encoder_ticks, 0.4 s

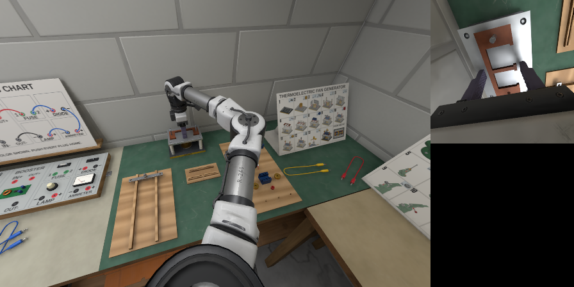R joints 30 97 -92 69 -83 91 -59, 870 49 100, 0 0 -100, -99 -13 0, 66. Torso joints 659. Base. Camera 252 -13 589, 72 -11 -69, -15 -99 0
2390,3152,1000,2832,1105,3080,1378,66,659,0,0,2048

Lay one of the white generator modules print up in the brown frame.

2385,3192,1026,2814,1132,3121,1370,66,659,0,0,2048
